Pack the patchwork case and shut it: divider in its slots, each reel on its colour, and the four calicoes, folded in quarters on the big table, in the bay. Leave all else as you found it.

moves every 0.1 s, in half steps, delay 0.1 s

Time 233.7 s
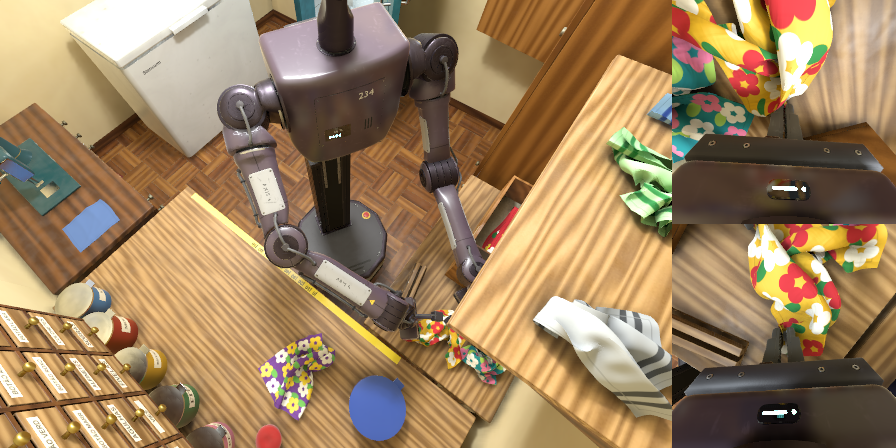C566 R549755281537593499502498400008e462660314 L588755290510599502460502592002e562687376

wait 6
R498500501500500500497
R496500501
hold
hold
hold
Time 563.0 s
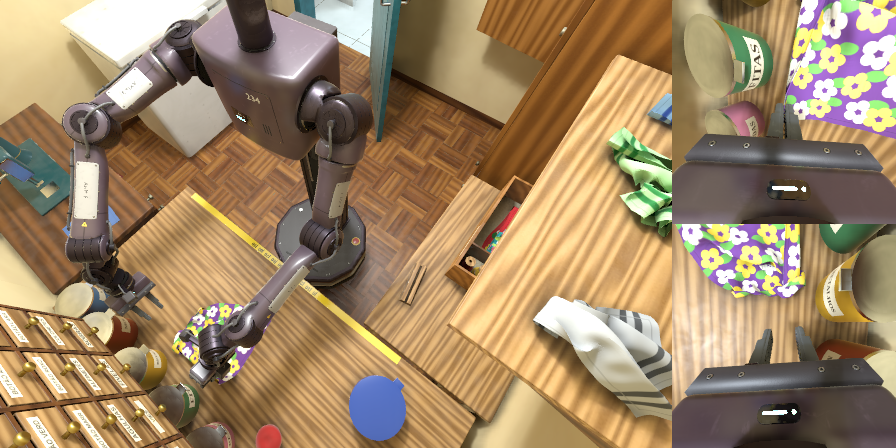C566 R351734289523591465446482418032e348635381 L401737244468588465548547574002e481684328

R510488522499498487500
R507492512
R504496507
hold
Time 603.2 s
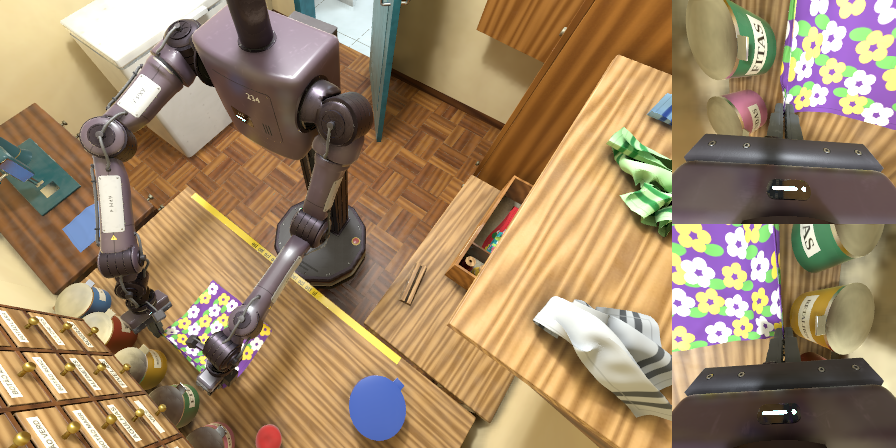C566 R357735272494588452451456425002e359638373 L407735240468588464548547574003e473687337

R505498512 L506498510e495502505
R509498519 L510498517498500499500
R515500527498500501500 L512498524
R519500535497500503500 L517500530498500501500
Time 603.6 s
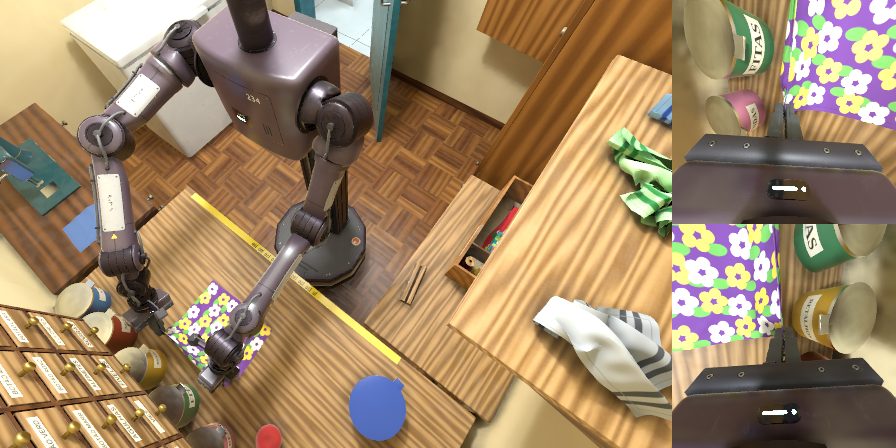C566 R358735274494588453451456425002e357638374 L408735241468588464548547574003e473689339

R523500538497500503500 L520502533498500501500
R525502538497500503500 L522502533498500501500
R524506540497502503500e486494513 L522504533498502501500
R524508540497502503500 L523508536498502501500
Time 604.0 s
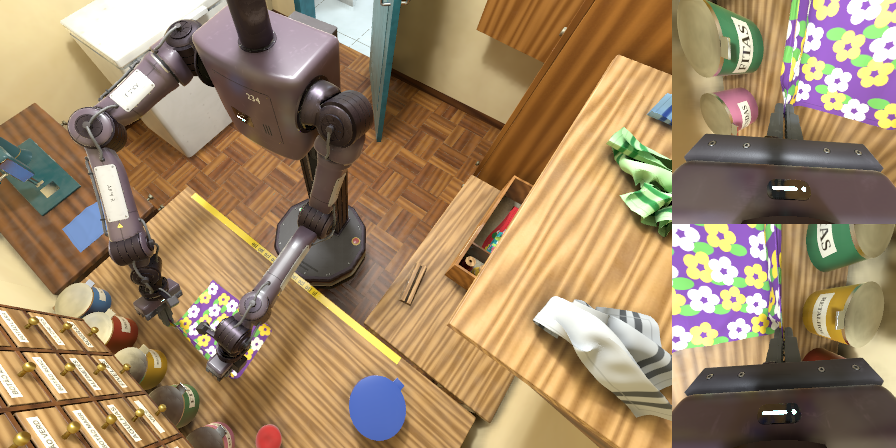C566 R363736281491586450452452426002e351636379 L412735248468587462547549573003e477694346

R525510538499502504500 L523510536498502501500
R525514538499504504500 L524514534497502503500
R525516536 L524516534497504503500
R525518538498502501500 L523518536497504503500
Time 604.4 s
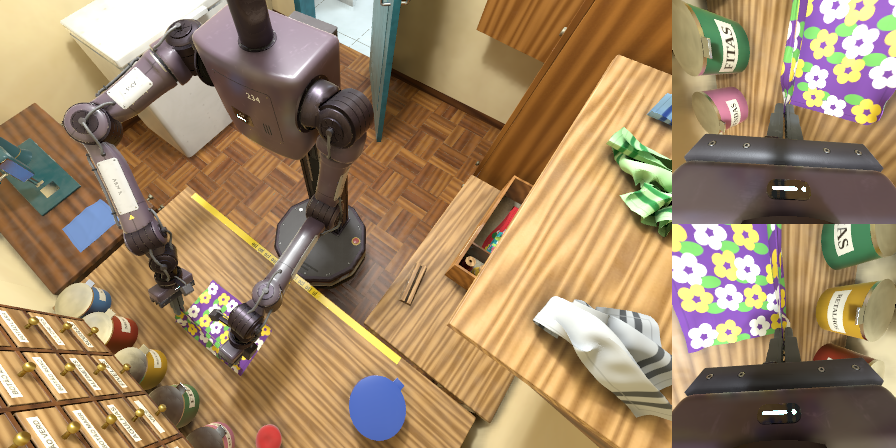C566 R368739290488585449452450428002e348636381 L417738255465585461548552571003e482697355

R525518538497504503500 L523518536497502503500
R525518536497504503500 L521518535497502503500e510508538
R522518533497504503500 L520518531497504503500
R518518530496504505500e505510497 L520516526
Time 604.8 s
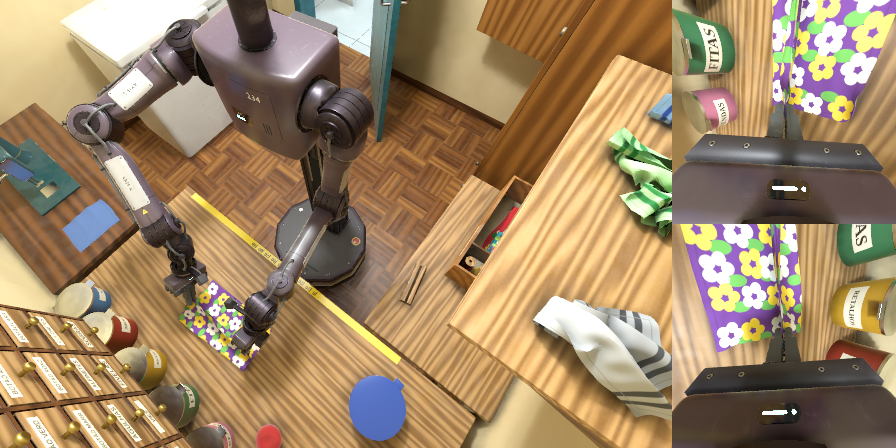C566 R374743297485584448451447430002e347639383 L422742263462584460548554569003e486699365

R518516526496502505500 L516514523498502501500
R515512521497502503500 L514512518495502503500
R510508517497502503500 L510510515
R507504510 L505506512
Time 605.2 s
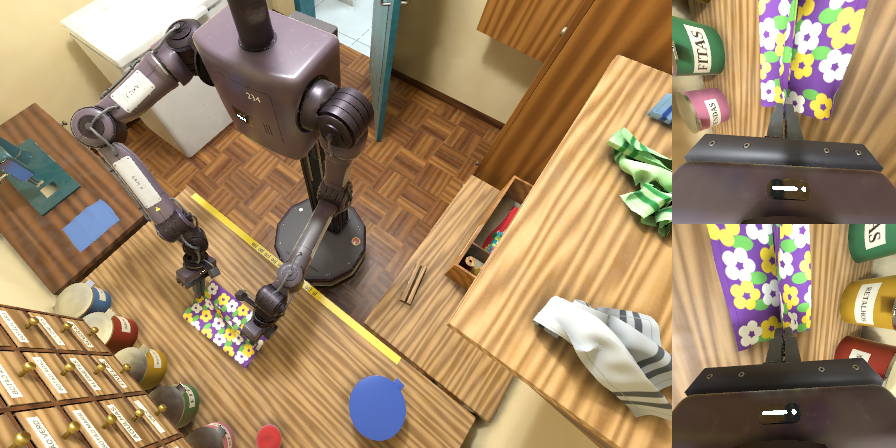C566 R377746302481582446452444432002e348641384 L425745267460582459548556567003e489700371

R505502505
L501500502
hold
hold
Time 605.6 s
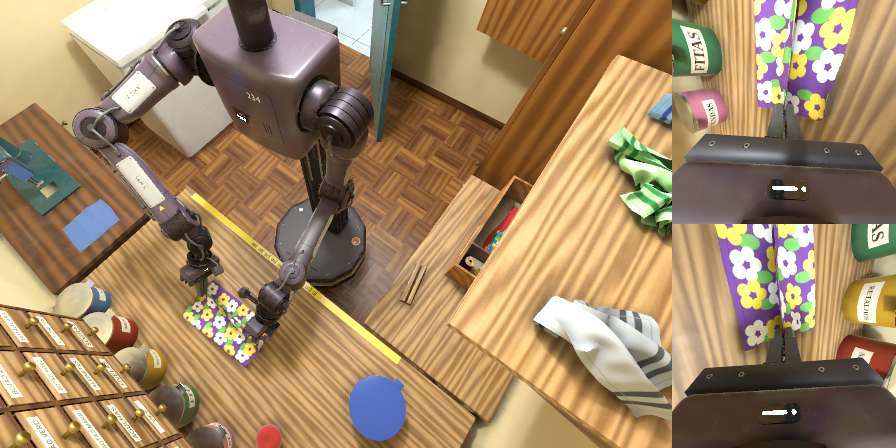C566 R378748304480581445452443433002e348642384 L426747269460582459548557566003e490700373

hold
R503500505 L503500505
R504504509 L504504507
R507508512498500501500 L507508510498500501500
R510510515 L511512513
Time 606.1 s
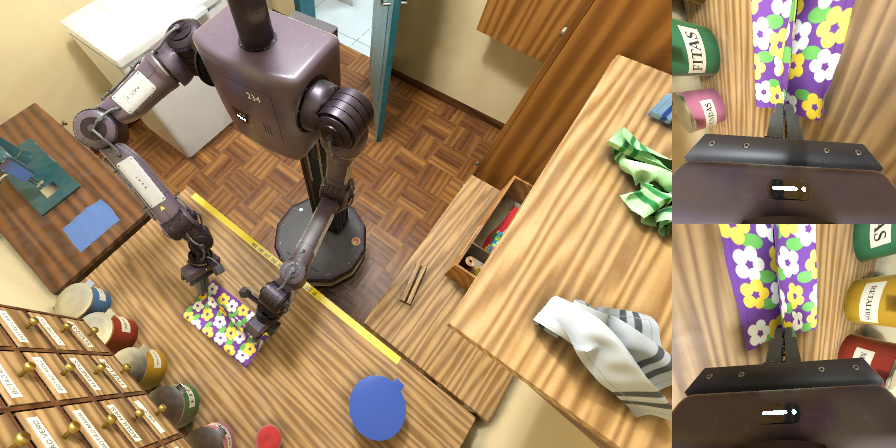C566 R379748305480581445452443433002e348642384 L426747270460582459548557566003e490700373

R513512520497502503500 L512514516497500503500
R513512520497502503500 L512516518
R512512518 L510514515
R508510515499502502500 L509510513498500501500
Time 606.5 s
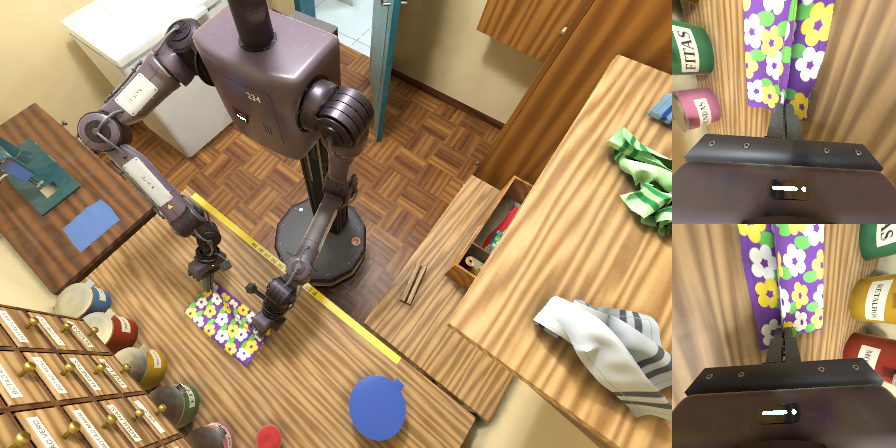C566 R381751309478580444452441435002e348645384 L429751273458580457547559565003e492700377

R507506512 L506506510
R504504507499500502500 L504504507
R503502505
hold
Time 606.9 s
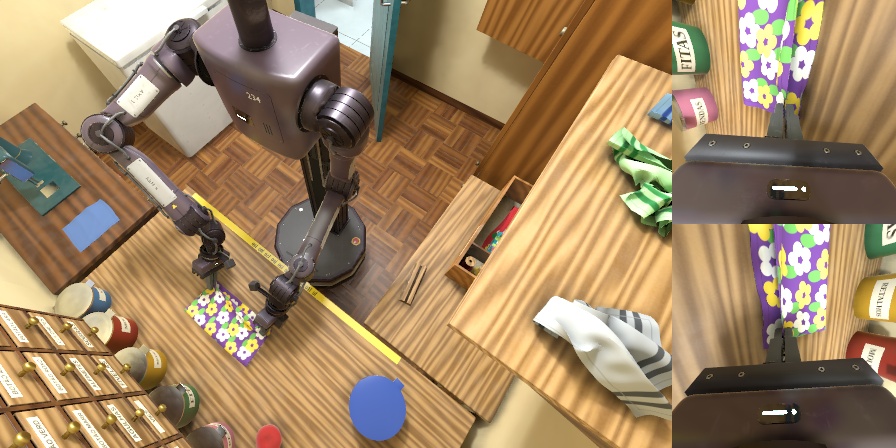C566 R382753311476579444453440435002e349646384 L430753275458580457547560565003e494700379

hold
R499498502
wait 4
L499500502
R499500502
hold
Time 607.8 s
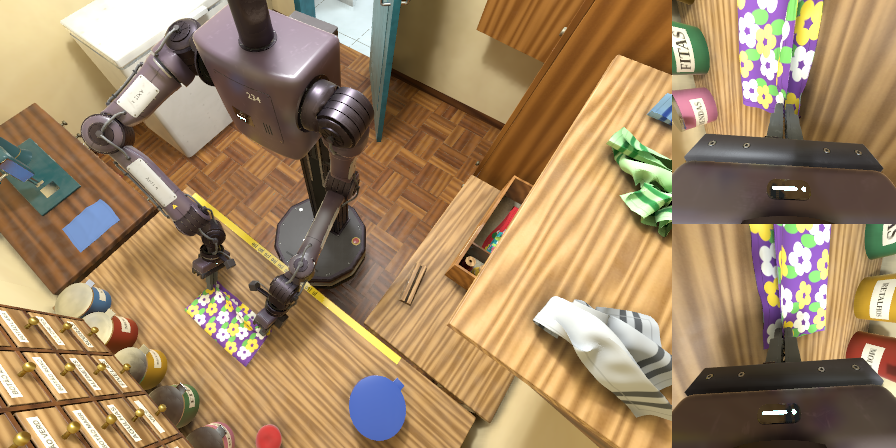C566 R383753311476579444453440435002e349646384 L430753275458580457547560565003e494700379

hold
hold
R499496502500500500518 L501496502500500500517
Re504496495
R501494502 L501496502
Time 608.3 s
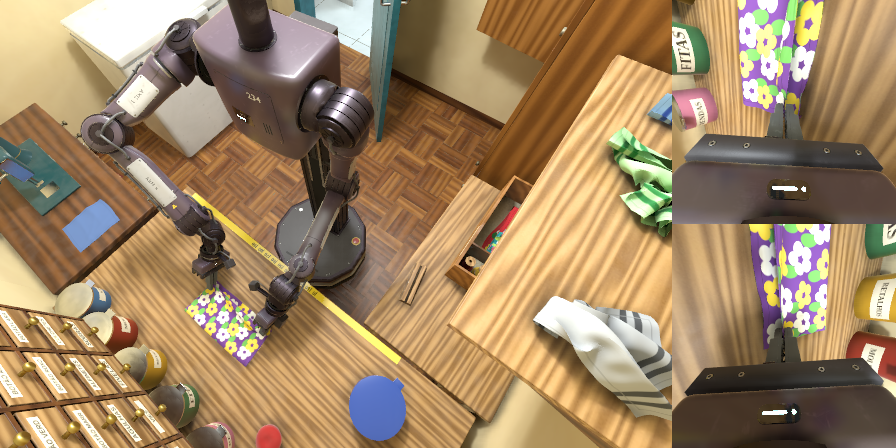C566 R382753311476579444453440435002e349646384 L430753275458580457547560565003e494700379

R503494503 L502494501
R501494502 L503496503
R501494502 L501494502
Le491500502
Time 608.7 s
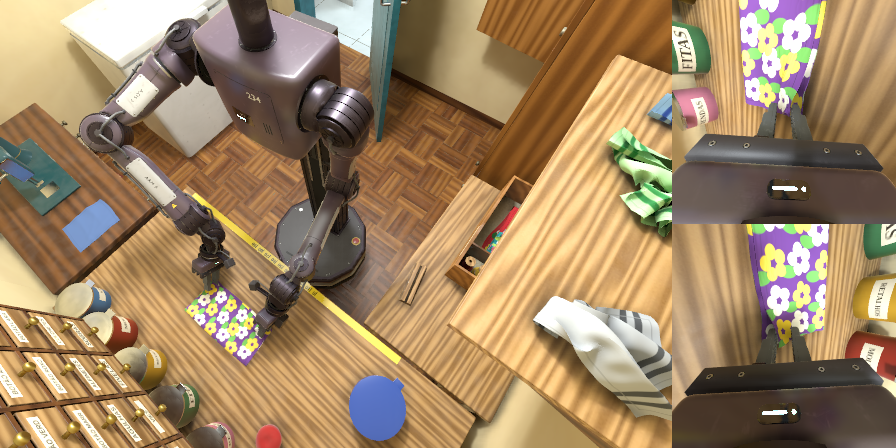C566 R383752311476579444453440435020e349645384 L430752275458580457547560565020e494700379

L501496502
hold
hold
hold
R505496505502500499500 L503498505502500499500
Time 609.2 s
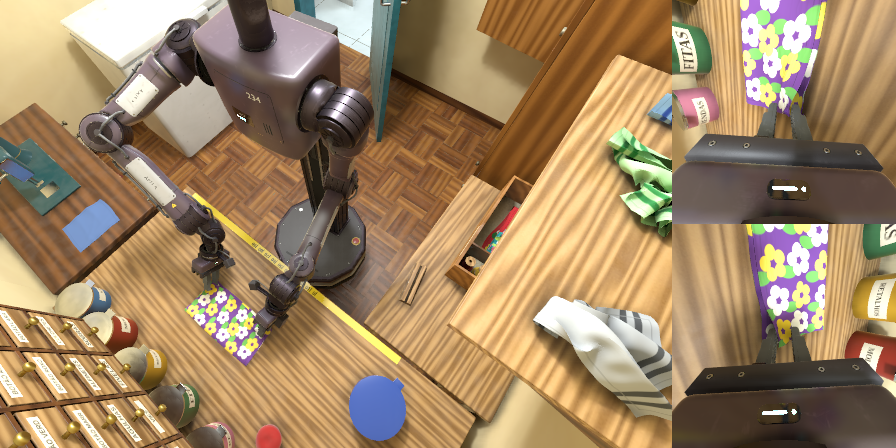C566 R383752311476579444453440435020e349645384 L430751275458580457547560565020e493700380

R507496510505500497500 L506498510505500495500
R511498513510500493500 L510498515510500493500
R514500518513500489500 L514500518513500489500
R516498523516500488500 L515498521516500488500
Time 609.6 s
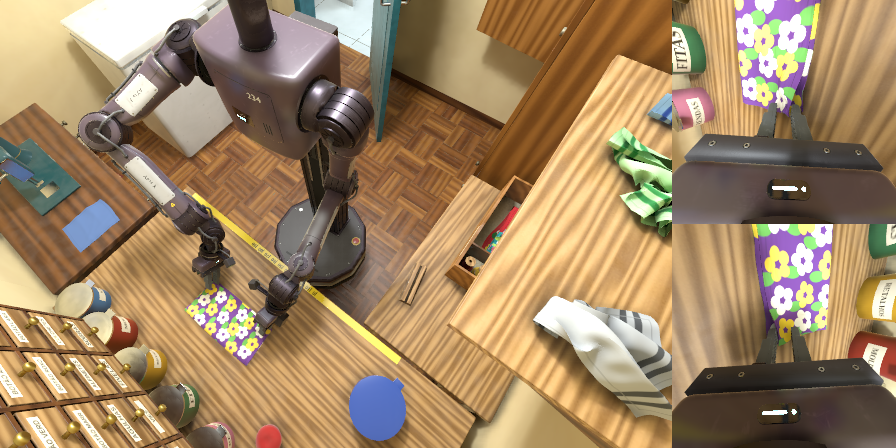C566 R384751312478581446452443433020e348645384 L431751276460582459548557567020e493700380

R518496526518500486500 L518496524518500486500
R514490525516500486500 L516492523518496488500
R510484522515498485503e490486507 L513486520517492490507
R503474518511496484500e482476514 L511476513512484493500
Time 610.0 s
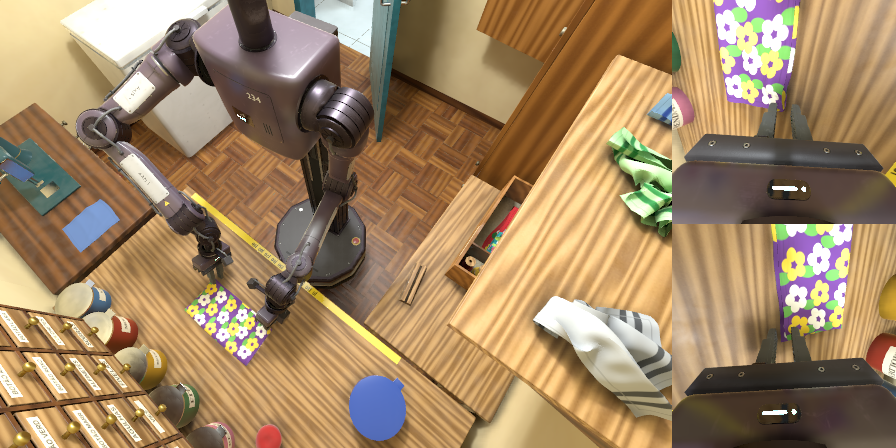C566 R387751317488590458446458426020e346645386 L435751281469591471552541574020e492700378

R498466516505496483505e474476526 L509472507509476496511
R493464519502496484500e469478535 L505476504509472498500
R490464522500498485505e471478537 L500478500510472501512
R482470526499502487500 L499482496512470503500
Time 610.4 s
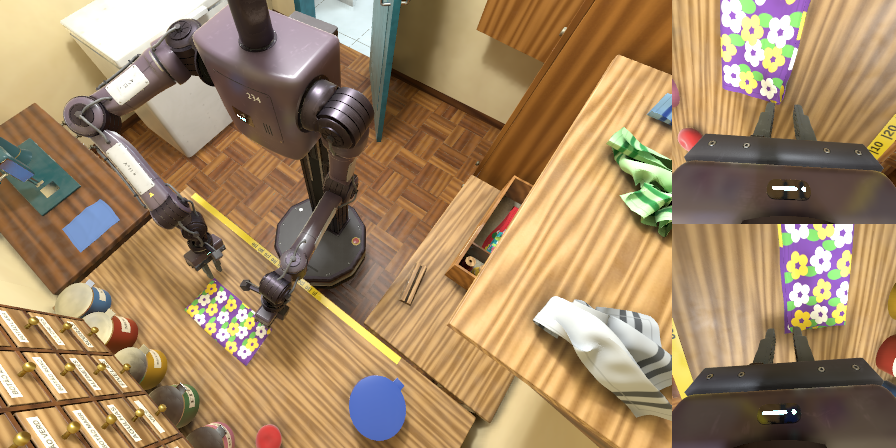C566 R387745320499593463444468423025e341639392 L437746283476594475543534584027e493700377

R472476532498504491500 L496488491510468507500
R470480533496506493500 L493492490512468510500
R469480535496506493500 L491494487512468508503
R469480537498506493500 L491496487510468507500
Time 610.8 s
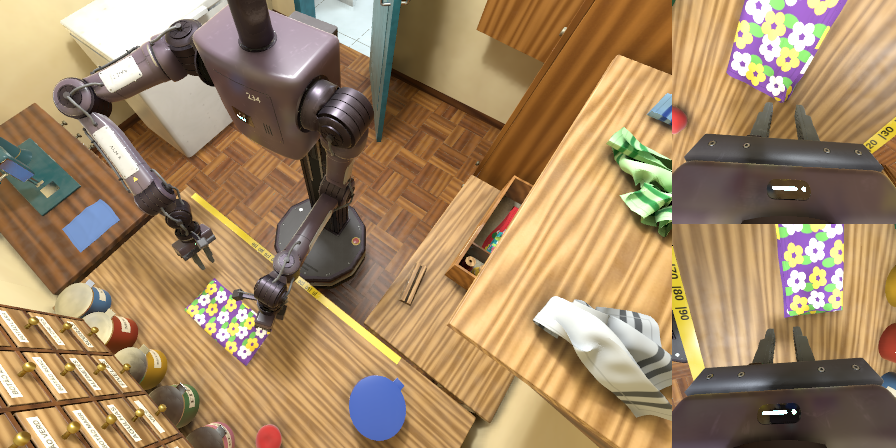C566 R382739326506592462440472425026e334636403 L436743281478595477521527594032e489700374

R471480536498506493503 L491496487510468509500
R471480536498506493500 L493496488512468510500
R469480535496506493500e486484558 L493496488512468510503
R469480535496506493500 L493498488512468508500
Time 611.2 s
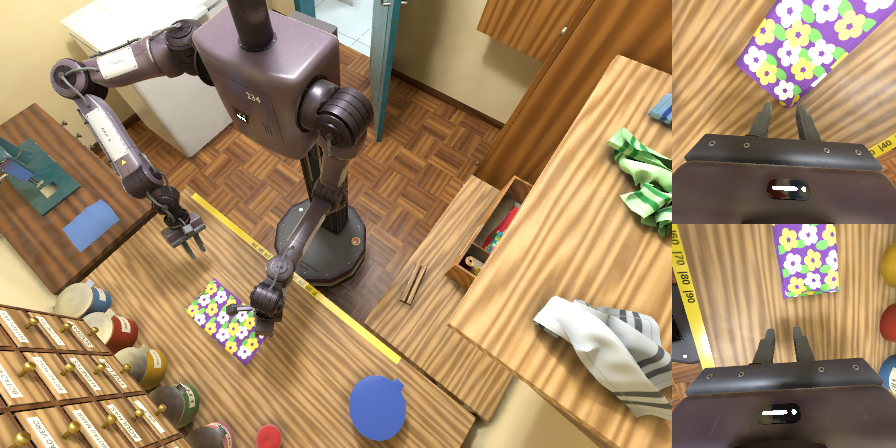C566 R374734335509591459435475429026e329633417 L433742278476595481491518598035e484700371

R472480532498504493500 L493496488510470507500
R486488519499502496500 L496496493505482504500
R498496508 L501498498501494502500
L504500499
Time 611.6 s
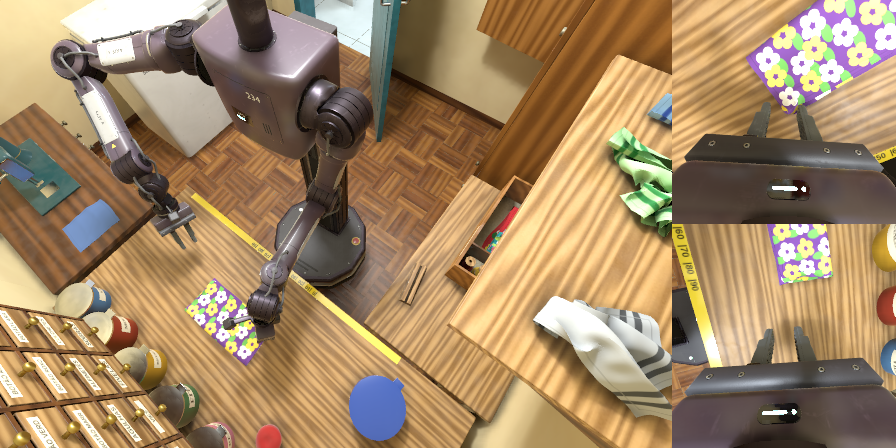C566 R368730341513589457431476431029e327631428 L431742275475595483471510595038e480699368

R492492512499502498500 L501498496503490503500
R478484527497506495500 L496498491509476507503
R469482535498506493500 L493498490510470507500e490494483
R471482536496506493500 L493498490509470507500e499496483
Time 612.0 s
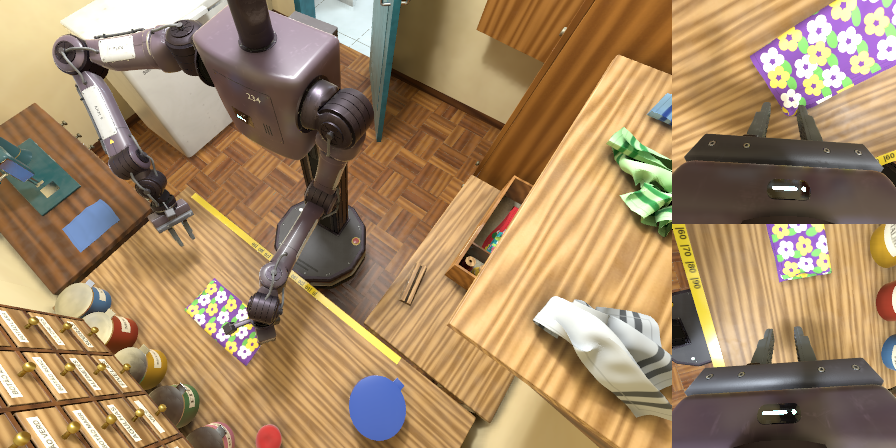C566 R367729343513589456430477432029e327630434 L431742274475595484465507593038e479698367

R472486534495508495500 L496502491505472504500e498498485
R472490532497510495500 L497502489503472503500e500498485
R473490530497510495500 L495504488502474501500e502498484
R475490530495508495500 L497506489502476501500e501498484
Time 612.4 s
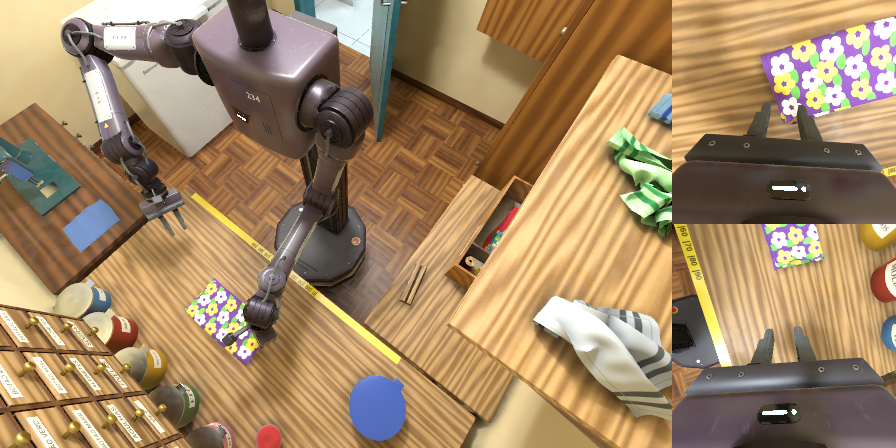C566 R359726352515587452424479438029e329629448 L429742272475595483442499582038e479698364

R474492532495508495500 L497506489502476501500
R474492532497508495500 L496506491502476501500
R478492527497508495500 L498504491502478501500
R481492522497508497500 L498504493501480502500
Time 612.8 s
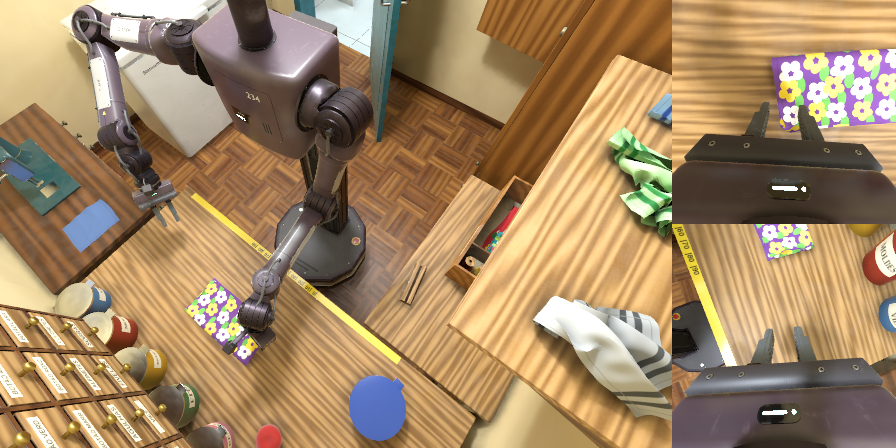C566 R353724359515585449420481444029e332629459 L428744269478596480428498569041e479698361

R487494517499506498500 L499502496499486502500
R490496514 L501500498500490500500
R496496507500502500500 L502500499
L502500499
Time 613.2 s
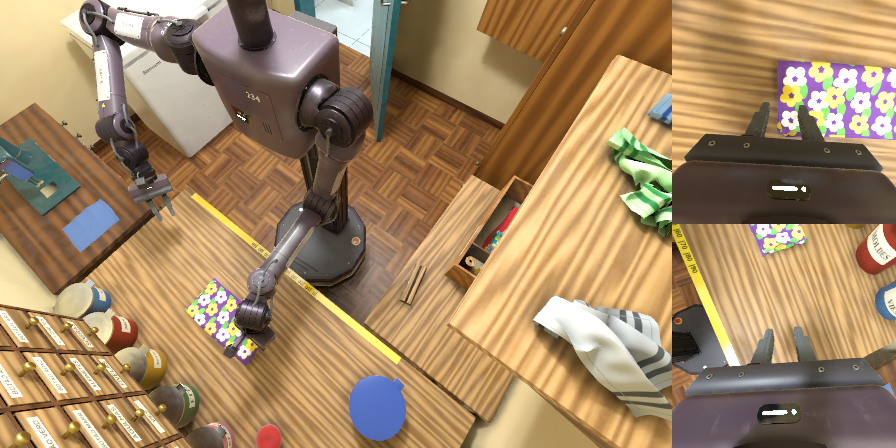C566 R349723363515584447417482447029e334628465 L427745268480596478420497560041e479697360

R502498501
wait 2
R504498501
hold
R506498500 L504500501
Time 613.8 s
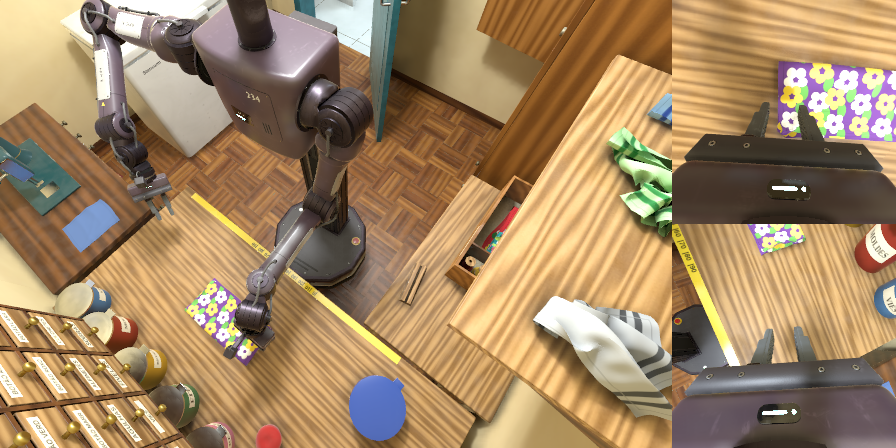C566 R348723363515584447417482448029e335628466 L427745267480596478420497560041e479697359

hold
hold
hold
L500506500
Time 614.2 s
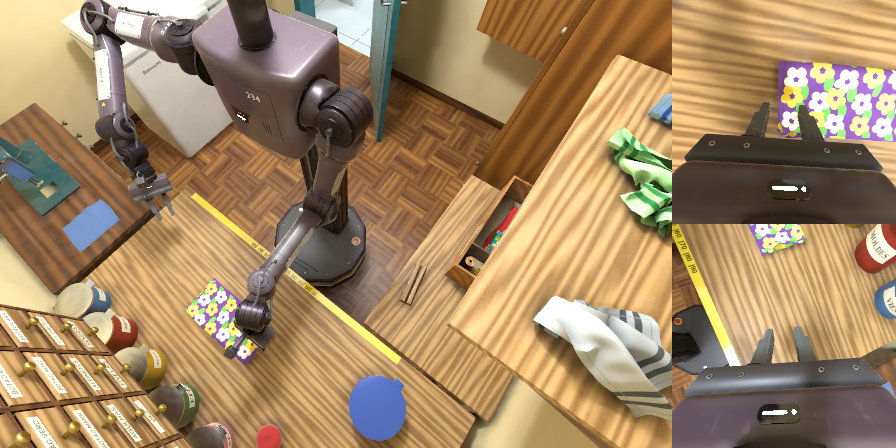C566 R349723363515584447417482448029e335628465 L427745267480596478420497560041e479697360

L497514497502498501500
L493520496
L493526496499498502500
L496526499499498502500
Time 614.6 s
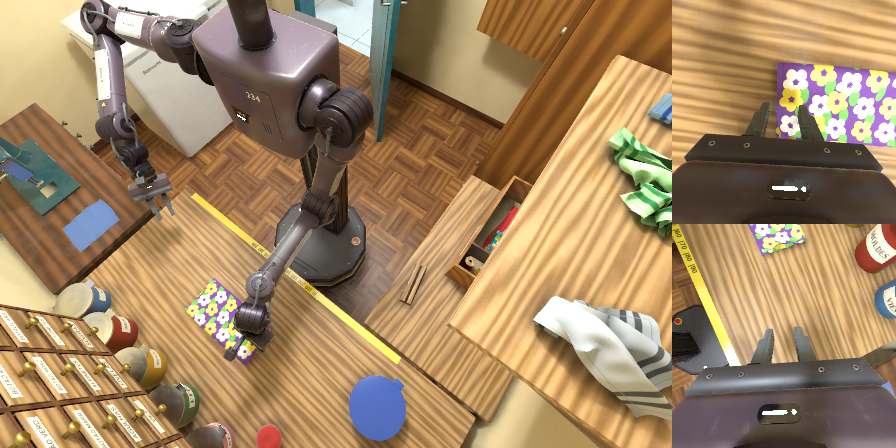C566 R349723363515584447417482448029e335628465 L426749267480596479419497559041e478697359

L499522502
L502516501
L504510501
hold
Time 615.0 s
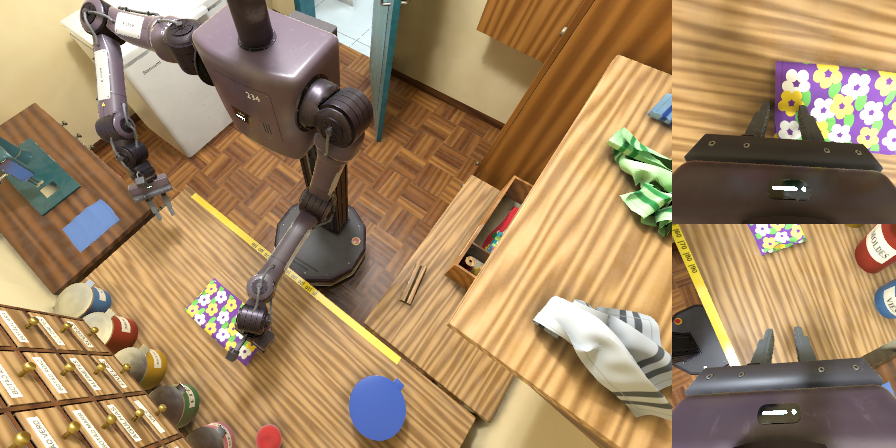C566 R349723363515584447417482448029e335628465 L425753267480596478419496558041e476697359

L502500501
hold
hold
L504500501
L504502501
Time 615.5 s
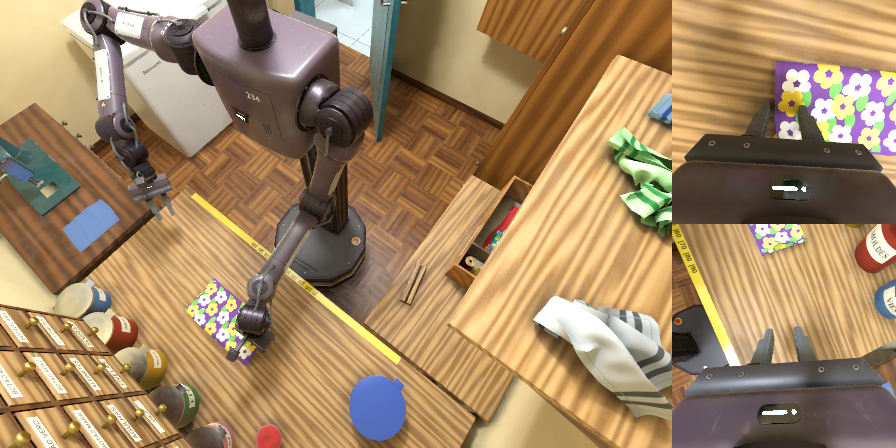C566 R349723363515584447417482448029e335628465 L425754267480596478419496558041e476697359

L502504501
L502506501
L502506501
L502506501
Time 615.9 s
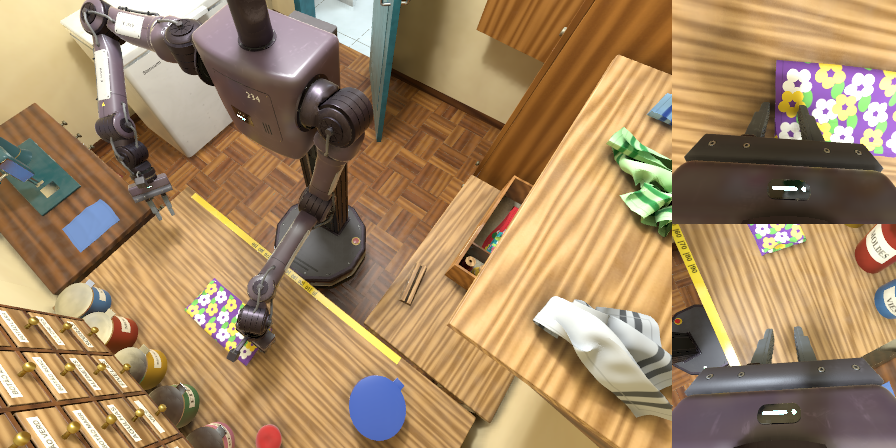C566 R349723363515584447417482448029e335628465 L425755266480596478419496558041e476697359

hold
hold
L502508501501500498490
L499508504
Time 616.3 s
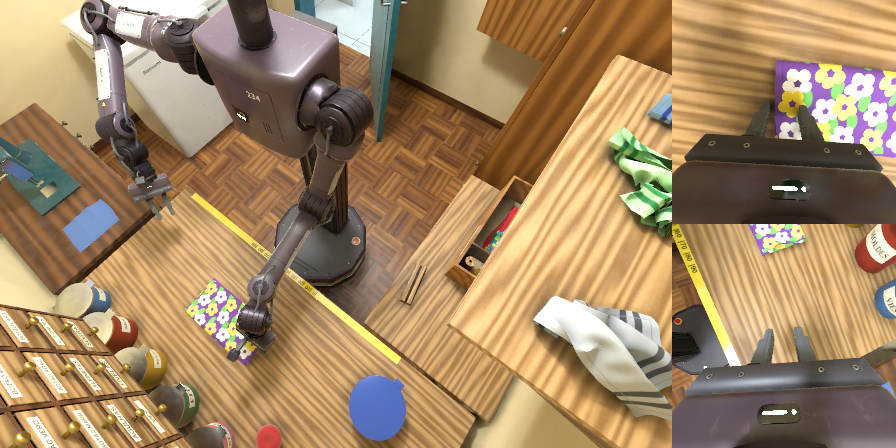C566 R349723363515584447417482448029e334628465 L425755266480596478419496558041e476696359

L496506507500500500479
L493506509
L493506509500500500470
L493506509
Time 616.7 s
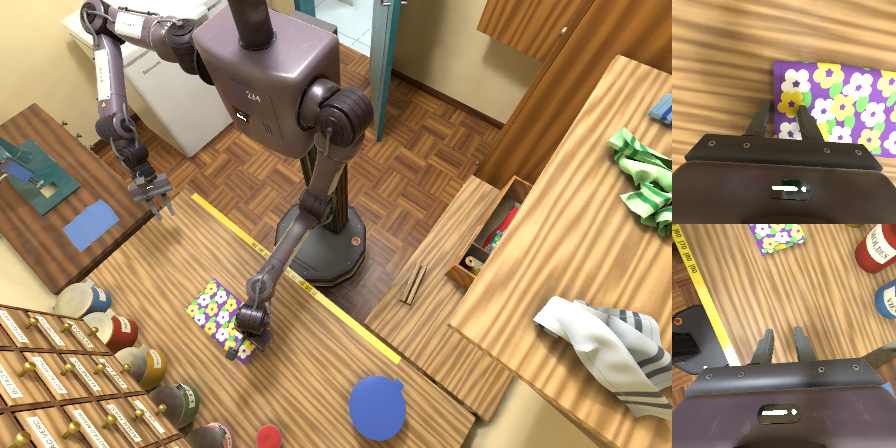C566 R349723363515584447417482448029e334628465 L424755267480596478419497558041e476696359

L493506509502500501462
L496508507
L498508508
hold
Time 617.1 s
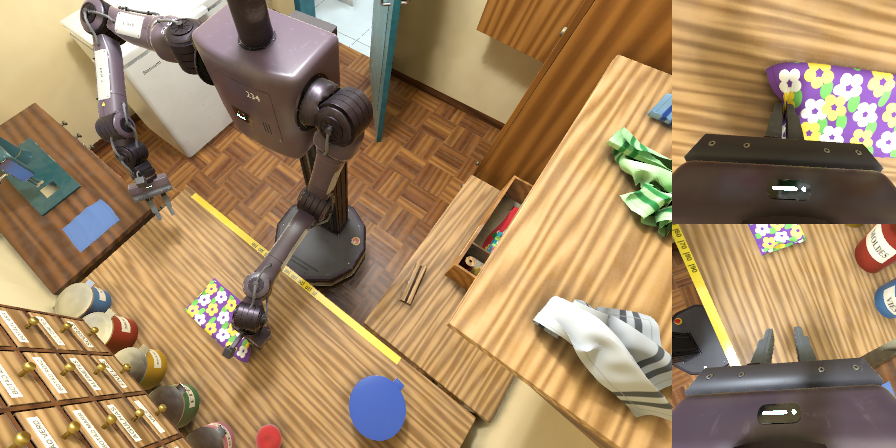C566 R349723363515583447417482448029e334628465 L422755268480596478419496558005e475696359

hold
hold
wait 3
L501498502500500500500
L501496504
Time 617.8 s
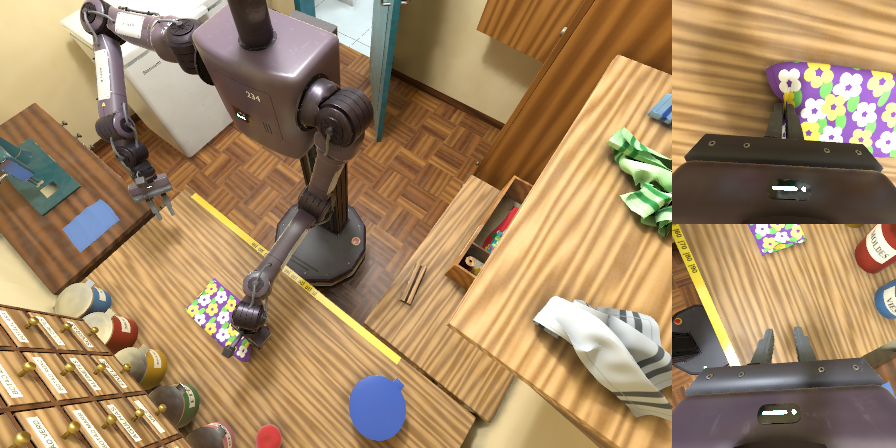C566 R349723363515584447417482448029e334628465 L422755269480595478419496558005e475696360

L499488504498500499500
L498478506496500499500
L498472506496500499500
L499470504496500499500
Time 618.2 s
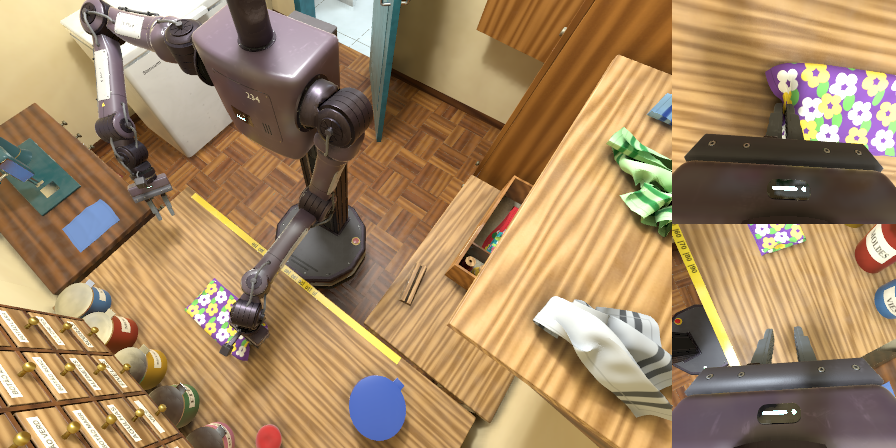C566 R349723363515584447417482448029e335628465 L421752269480595477419497558004e476697360

L499472502496500499500
L499476504
L499482502498500499500
L502488501
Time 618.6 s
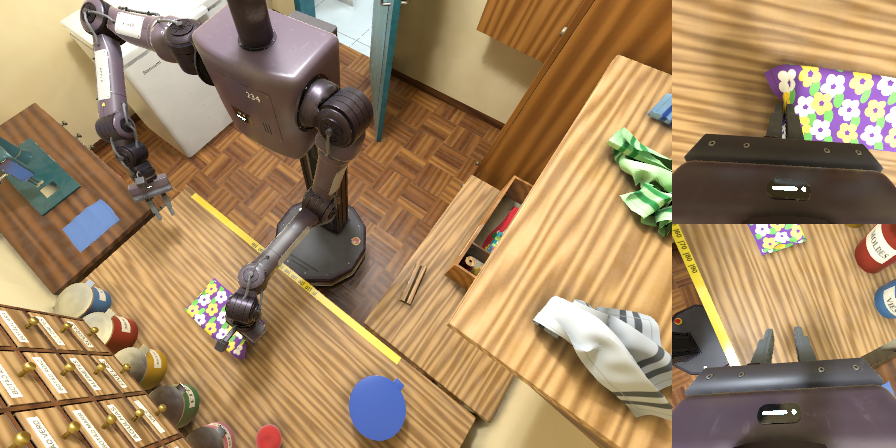C566 R349723363515584447417482448029e335628465 L420746270481595475419499558004e479697360

L502494501
hold
hold
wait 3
Le514502494
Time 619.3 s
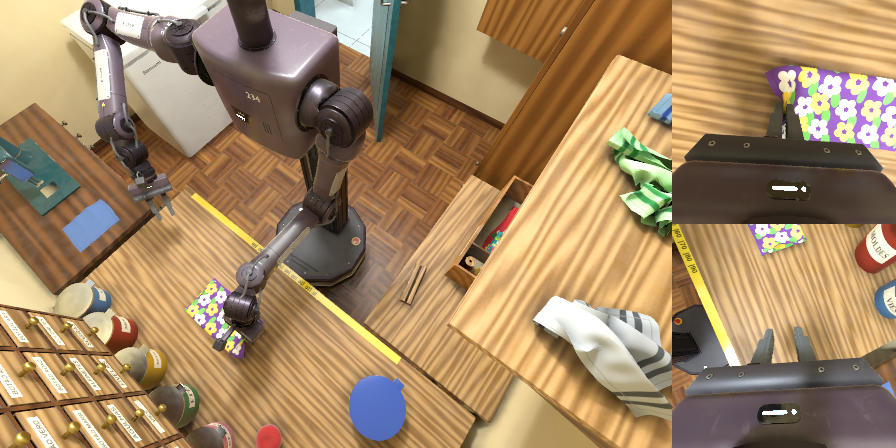C566 R349723363515584447417482448029e335628465 L420745270481595474419500558004e479697359

Le524504488
Le522502488
Le518500488
Le516500488
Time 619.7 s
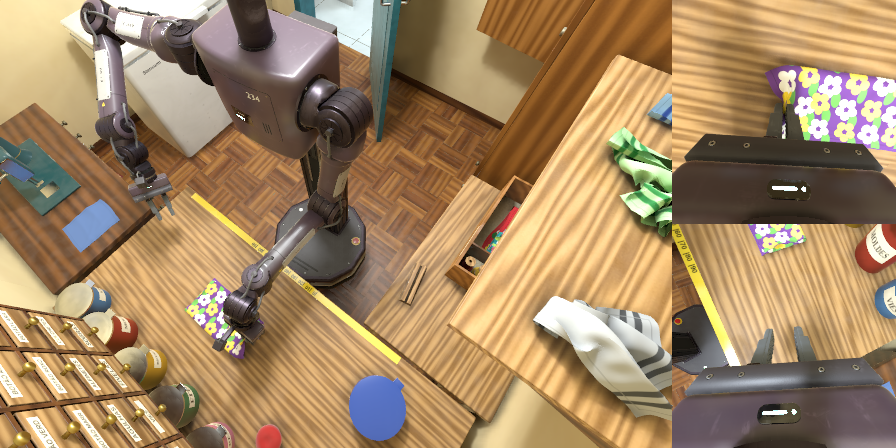C566 R349723363515584447417482448029e335628465 L420745270482595474418500558004e483698358

L501498502
L499492504498500499500e512498487
L493486509496500499500e515498485
L489478509494498498500
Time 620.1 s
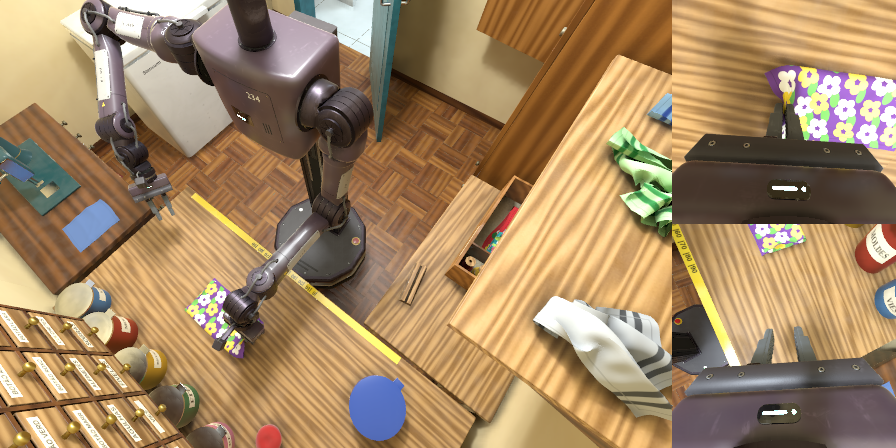C566 R349723363515584447417482448029e335628465 L419744271482595473418501558004e487698355

L484472512493498496500
L481466515491496495500
L479464517491496495500
L476468520491496495500
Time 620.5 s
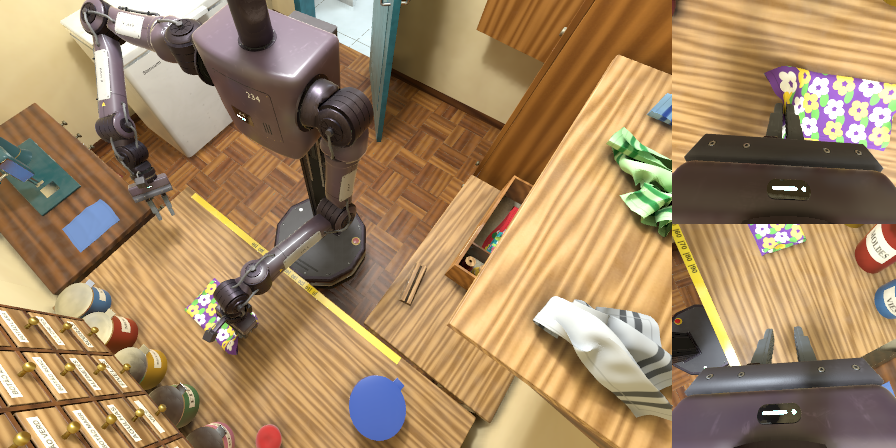C566 R349723363515584447417482448029e335628465 L415739273485593468417506556004e490698352

L473472521489498495500
L473478523489498495500
L471482523491496495500
L468486526490494497500
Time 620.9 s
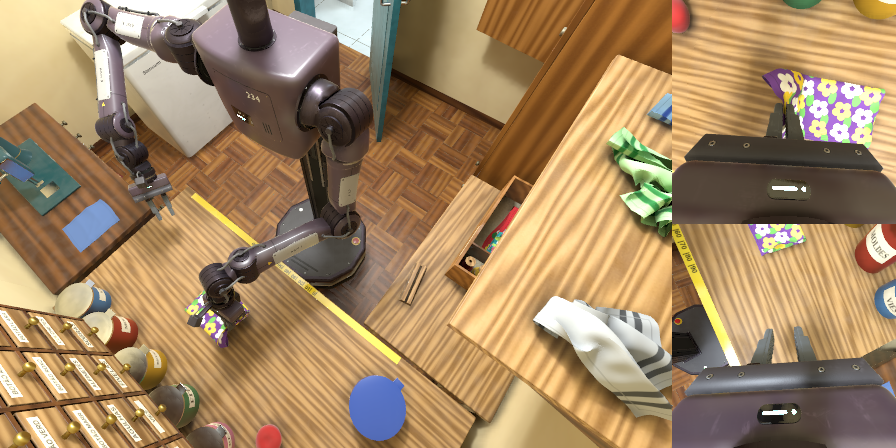C566 R349723363515584447417482448029e335628465 L409733278490591460417514553004e493695345

L465490528488496497500
L467494528489496495500
L467496528491496495500
L465500528493496496500
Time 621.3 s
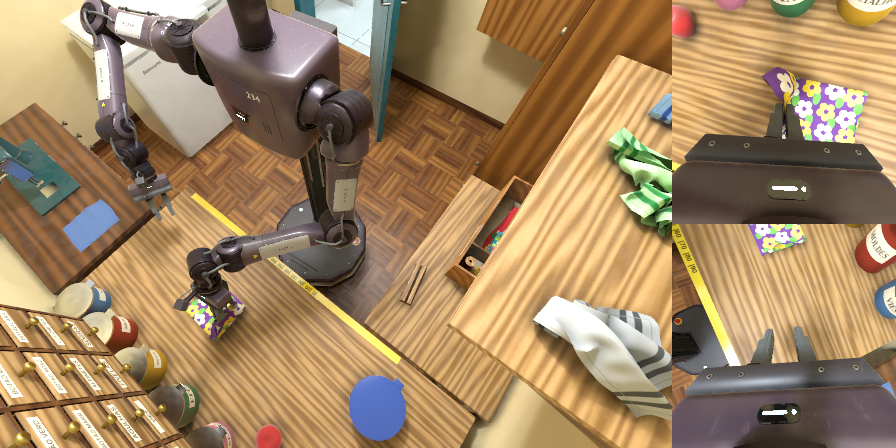C566 R349723363515584447417482448029e335628465 L401731284494588452415521549004e490691337

L465506528495496495500
L465508528497496495500
L467512528495496495500
L470516527496498493500
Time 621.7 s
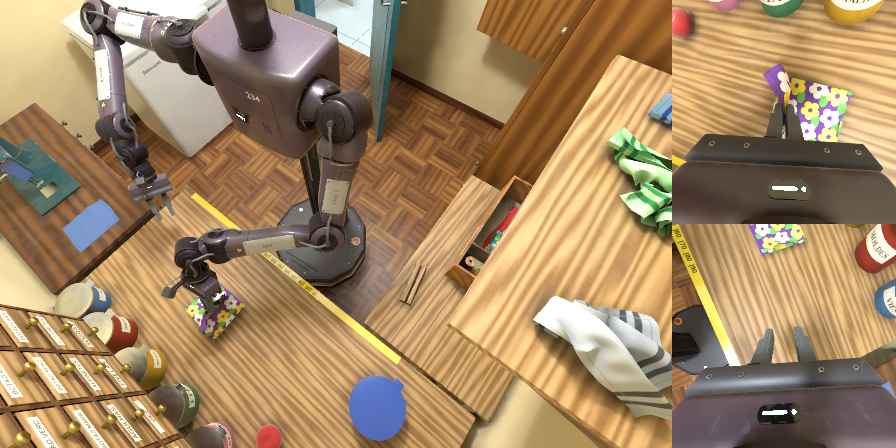C566 R349723363515584447417482448029e335628465 L394732289499586449415526545004e482688333

L471518523496498493500
L473524521498496493500
L475530522498496493500
L478534521498496493500
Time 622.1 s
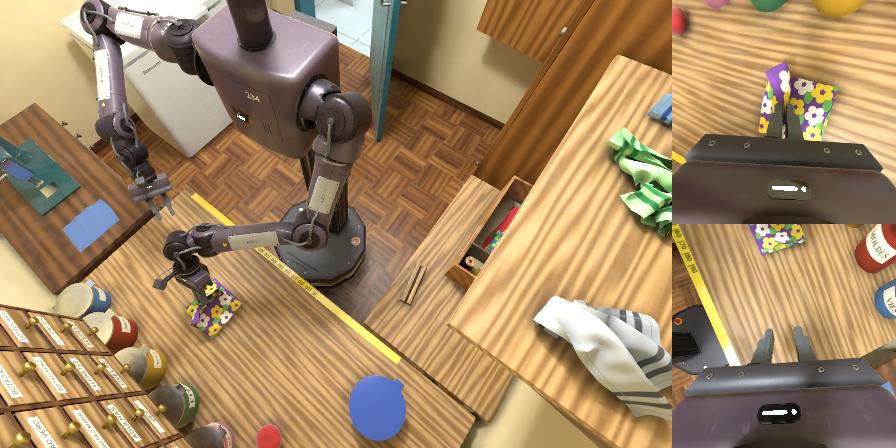C566 R349723363515584447417482448029e335628465 L386737295506584446415532542004e472685334

L479534517498496493500
L484530514497498495500
L490522512497498495500
L493516509499498496500
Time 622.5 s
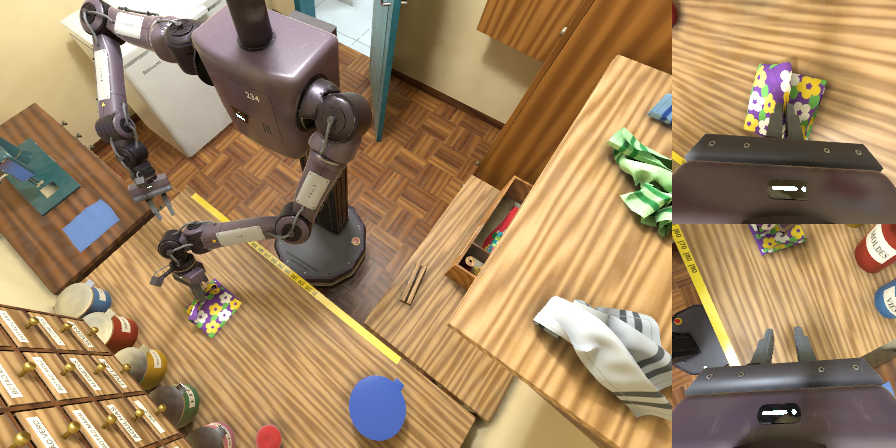C566 R349723363515584447417482448029e335628465 L380744299512583445416538539004e463683338

L496510507
L501506504501500498500
hold
hold
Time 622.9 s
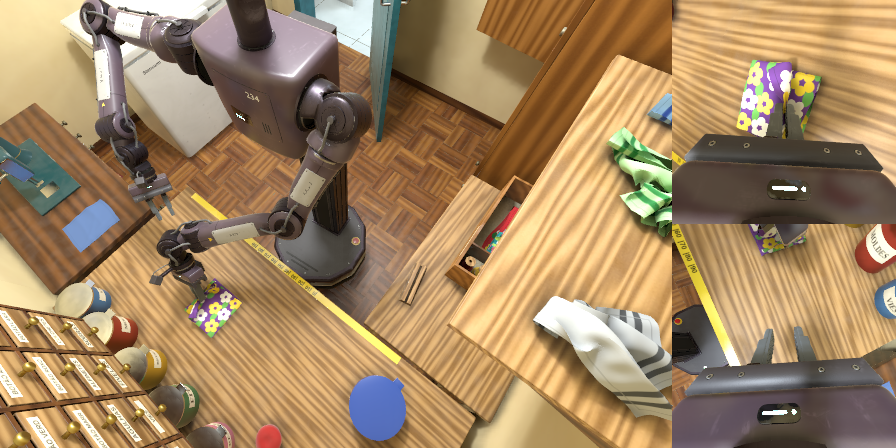C566 R349723363515584447417482448029e334628465 L379747300514582445417540538004e459682340

hold
L502500501
L501504502498498499500
L499508502
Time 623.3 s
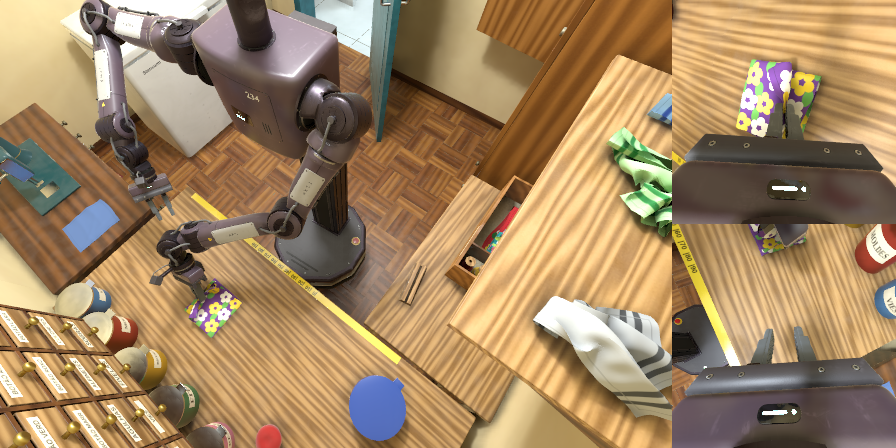C566 R349723363515584447417482448029e334628465 L379748300514582445417540538004e459682341

L497508503
L499508504498498499500
L501510504
L499508502
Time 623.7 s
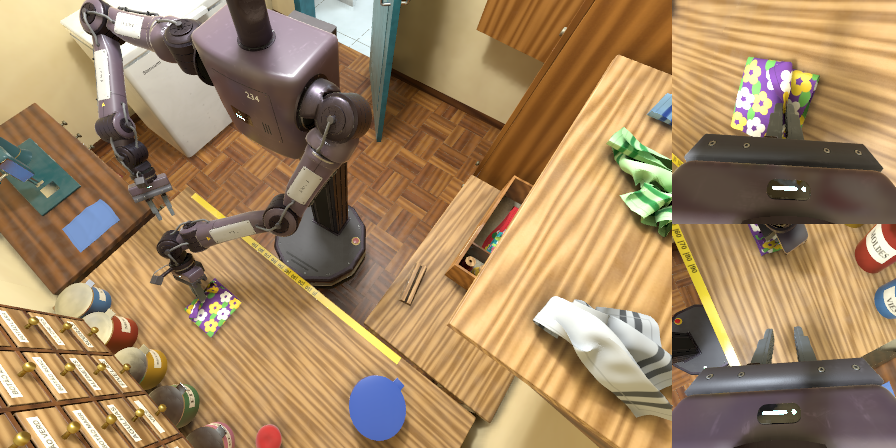C566 R349723363515584447417482448029e334628465 L378750300516581444416541536004e456681342

L499504502
hold
hold
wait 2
L504496501500500500517
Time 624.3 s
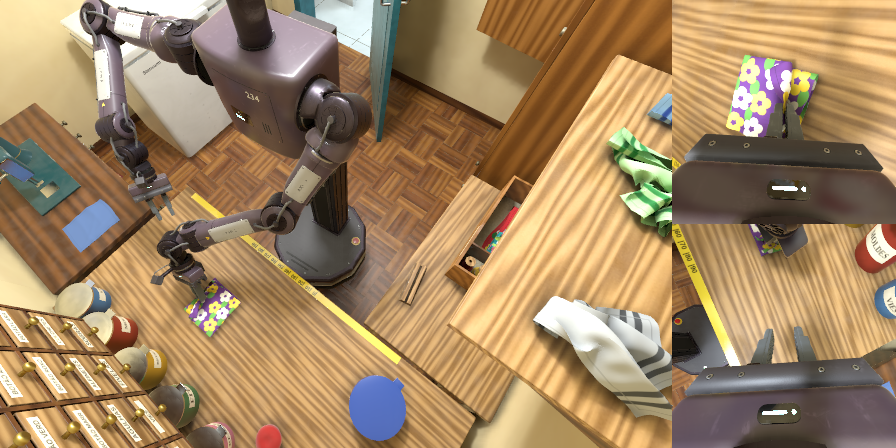C566 R349723363515584447417482448029e334628465 L377751301516581444416541536004e455681343

hold
L504496501
L504496501
L504494501502502501500
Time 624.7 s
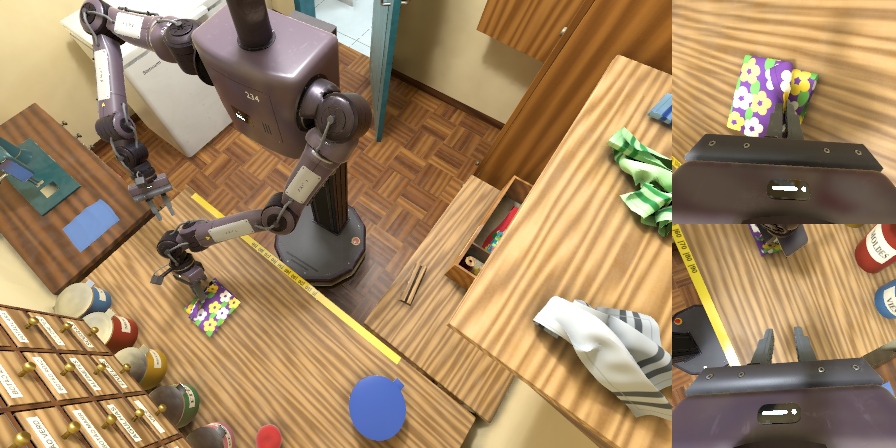C566 R349723363515584447417482448029e334628465 L377751301516581444416541536009e455681343

hold
L504496501
hold
hold
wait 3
